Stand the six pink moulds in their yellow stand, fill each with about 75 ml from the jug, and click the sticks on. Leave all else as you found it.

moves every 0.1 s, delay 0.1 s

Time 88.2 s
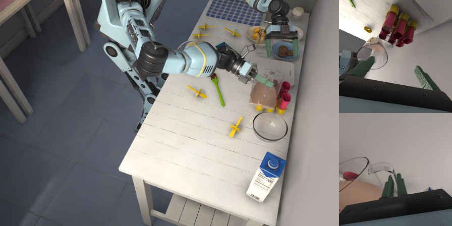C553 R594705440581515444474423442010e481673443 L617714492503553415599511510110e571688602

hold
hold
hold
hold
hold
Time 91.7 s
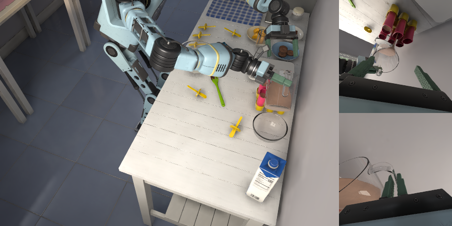C553 R609702439585511449482415451010e492672448 L617714492503553415599511510110e571688602

hold
R499499501500500500500
hold
R500499501499500500500
hold
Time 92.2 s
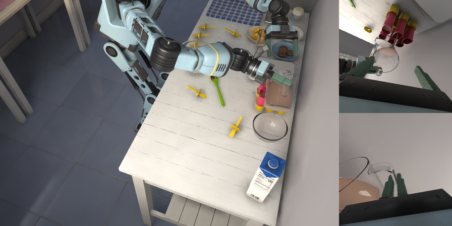C553 R609702439585511448482414453010e492672448 L617714492503553415599511510110e571688602

R500499501
R500499501
R500499501499500500500
R500498501
hold
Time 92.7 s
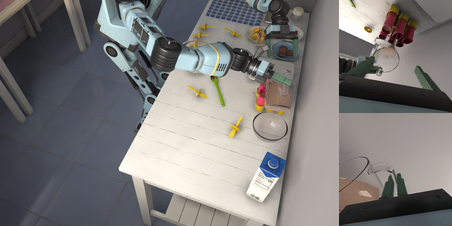C553 R610702440585510448482413454010e493672449 L617714492503553415599511510110e571688602

R500499501
hold
R500499501499500500500
hold
R499498501
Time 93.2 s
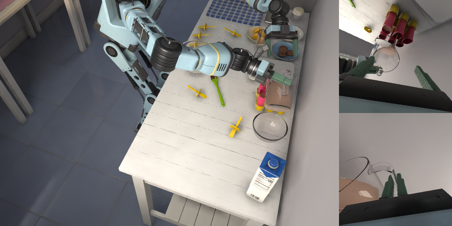C553 R610702440585510448483412455010e493672449 L617714492503553415599511510110e571688602

R499498501
R500499501499500500500
hold
R499500499502500499500
R499499497505500498500
